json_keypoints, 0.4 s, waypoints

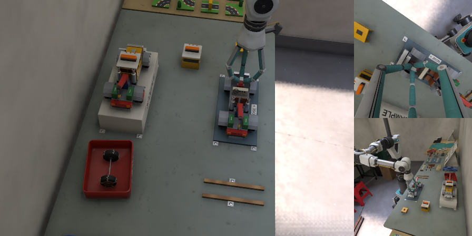R 515 -356 66, 1 3 -100, -28 96 3, 7, tips 0 -9 197, 10 4 197, -9 3 197. Camera 372 553 1016, 22 -58 -79, -92 -39 3
{"arm": {"points": [513.5, -359.3, 186.1, 518.6, -368.4, 65.8, 511.1, -342.8, 66.5], "thumb": [0.0, -9.3, 197.0], "index": [9.5, 3.5, 197.1], "middle": [-9.3, 2.8, 197.2]}}

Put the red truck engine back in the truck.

{"arm": {"points": [513.3, -358.8, 180.9, 518.8, -371.2, 60.4, 509.1, -338.3, 61.5], "thumb": [0.0, 7.9, 190.8], "index": [-14.6, -8.6, 187.1], "middle": [14.8, -7.9, 187.0]}}
